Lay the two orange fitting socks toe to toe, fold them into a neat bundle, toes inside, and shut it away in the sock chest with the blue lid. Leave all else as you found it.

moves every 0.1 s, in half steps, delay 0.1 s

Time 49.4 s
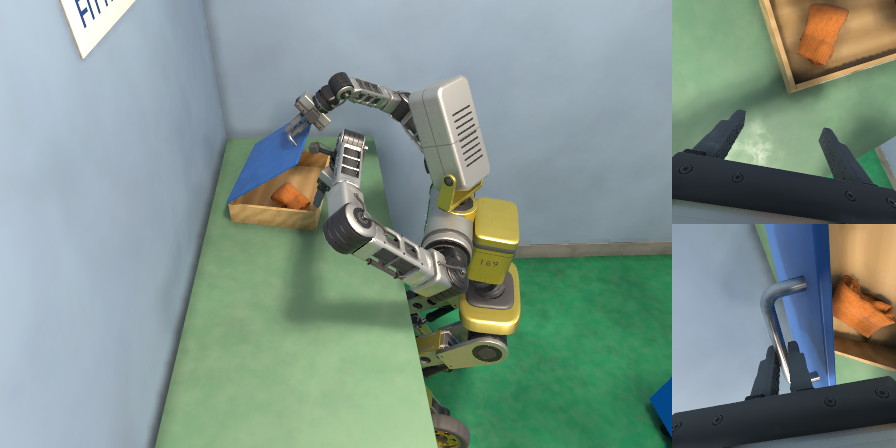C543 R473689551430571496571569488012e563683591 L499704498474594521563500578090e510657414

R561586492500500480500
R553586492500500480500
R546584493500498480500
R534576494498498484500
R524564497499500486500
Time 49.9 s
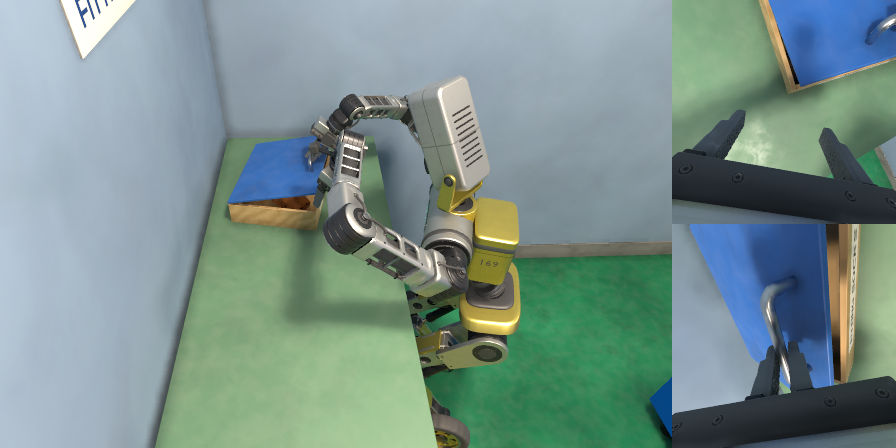C543 R486711549442581495581557487012e570690596 L499704498474594521563500578090e510657414

R516548498501500490500
R510536499501500492500 L500500500
R506524499499498494500
R504516500
R502510500
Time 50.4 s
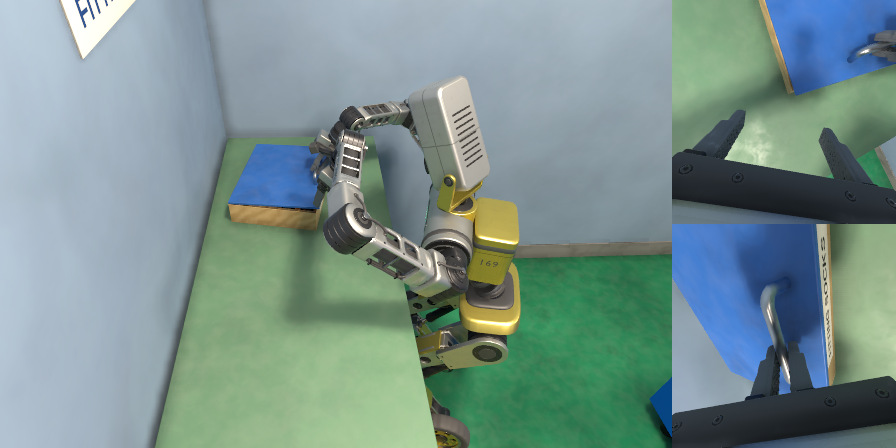C543 R489720549448585494585551487012e571693597 L499704498474594521563500578090e511657414

R502508500
R502506500502500498500
R502504500
R500504500
R502504500
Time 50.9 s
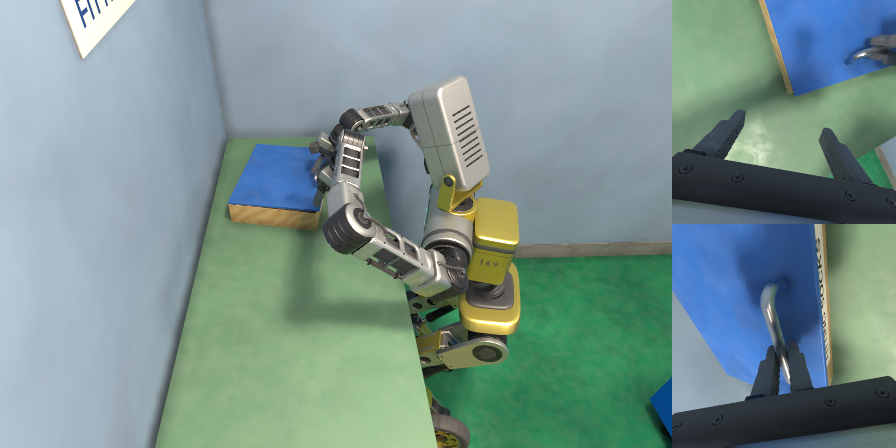C543 R489722549448585494585551487012e571693597 L499704498474594521563500578090e511657414

R502506500500500498500
R502506500
R500504500
R500504500500498498500
hold
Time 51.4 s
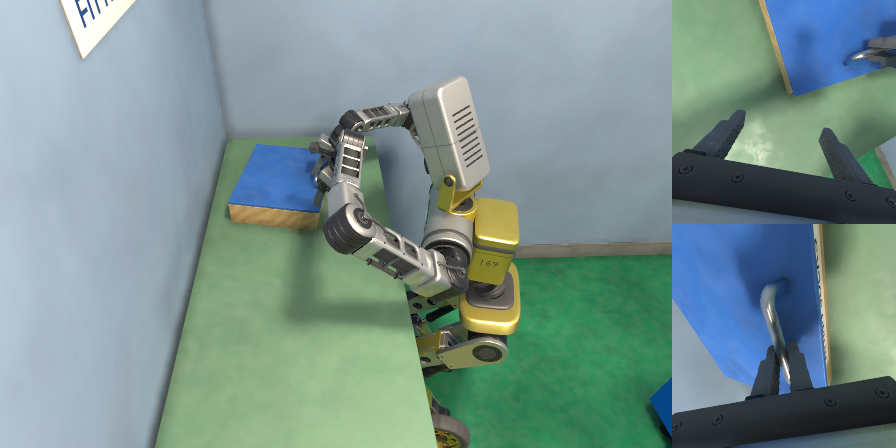C543 R490723549449586494586550487012e571694597 L499704498474594521563500578090e511657414

hold
R500500500
hold
R500500500500500500500
hold
R500500500500500500524
R500502500
hold
